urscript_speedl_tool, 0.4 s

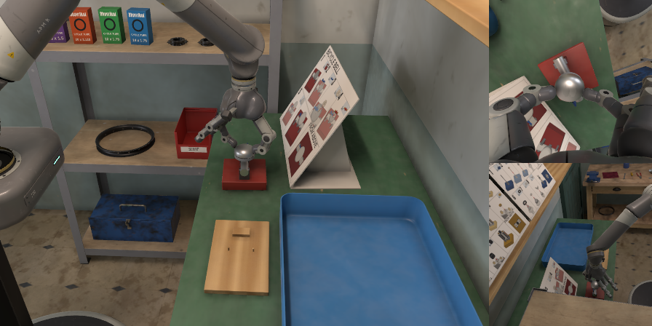R -1 598 1026, 0 100 0, -88 0 48, 45, tips 0 -37 159, 30 124 157, 0 32 160, -30 121 160. Camera 1517, 0 53 85, 100 0 0

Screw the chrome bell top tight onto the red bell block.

speedl(in_tool([-0.001, 0.001, 0.000, -0.02, 0.00, 0.36]), a=5)
rq_move(204)
set_thumb([0.000, 0.005, -0.002])
set_index([0.000, -0.022, 0.015])
set_middle([0.000, -0.002, 0.000])
set_ring([0.000, -0.013, 0.009])
